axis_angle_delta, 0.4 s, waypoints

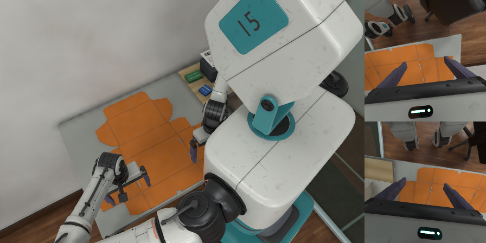R 276 -50 846, 1 3 -100, 25 97 4, 128. L 365 269 845, 2 -6 -100, 28 96 -5, 128. Base. Camera -67 376 1847, 43 -37 -82, -70 -71 -4

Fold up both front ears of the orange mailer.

right position: 0.0 0.0 0.0
left position: -0.6 0.5 0.1; rotation: 0.44 0.67 0.59 2.7
